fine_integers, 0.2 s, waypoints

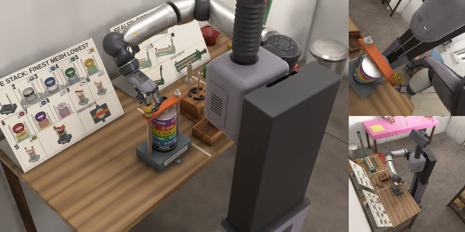R 281 134 252, 0 0 -100, -95 -31 0, 39, tips 12 14 104, 20 65 105, 5 65 105, -8 34 55. Base. Camera -546 670 1054, 60 -46 -65, -61 -80 1
28059,13357,25162,-25451,18377,6,3855,1228,1367,10390,1966,6475,10510,472,6489,10513,-817,3386,5545,0,0,0

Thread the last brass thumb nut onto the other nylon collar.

28318,11442,27518,-25212,18711,-124,3903,1245,1372,10392,2013,6502,10508,458,6484,10507,-819,3385,5554,0,-3,0
